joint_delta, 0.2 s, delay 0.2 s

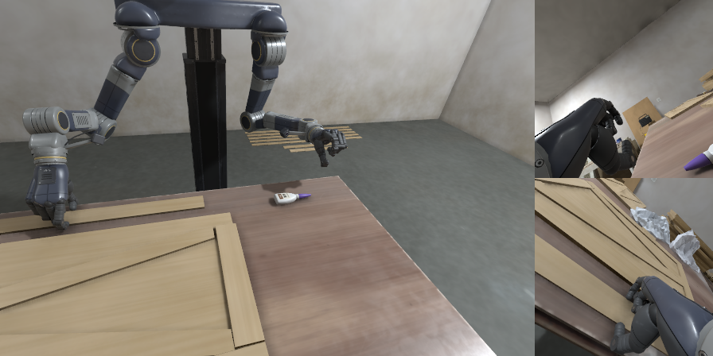R joints 76 38 -60 95 40 -75 -7, 493 -394 -1, 1 0 -100, 100 0 1, 28, tips 17 18 107, 16 77 108, 6 44 70, -10 41 63, -21 40 57. L joints 17 -11 10 110 96 -29 -87, 507 286 105, 89 -7 -45, -46 0 -89, 17, tips 17 -25 107, 17 -70 107, 6 -43 74, -10 -40 66, -21 -39 60. Torso joints 481. Camera 1094 -105 490, -78 27 -56, 28 96 7

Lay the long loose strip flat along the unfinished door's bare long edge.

R492531505514518476526485t500504499i501494499m500500499r500501499l500500499 L500500500501499500502501t500500500i500500500m500500500r500500500l500500500
